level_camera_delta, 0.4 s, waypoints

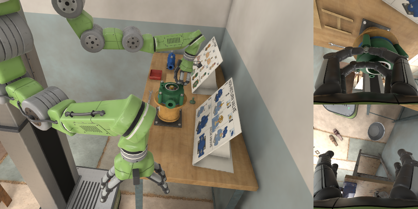R -33 529 300, 0 100 -1, 99 0 17, 126, tips 18 -82 142, 18 82 142, -18 82 142, -18 -82 142. L 154 621 981, -21 98 -4, 19 0 -98, 8, tips 19 12 130, 18 -12 130, -18 -6 128, -18 6 128. Base. Camera 836, 3 62 78, 100 -5 0

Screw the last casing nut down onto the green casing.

R500500500t500499500i500500500m500500500r500500500 L500503510500573501492t500493496i500510496m500504497r500496497 B500500500
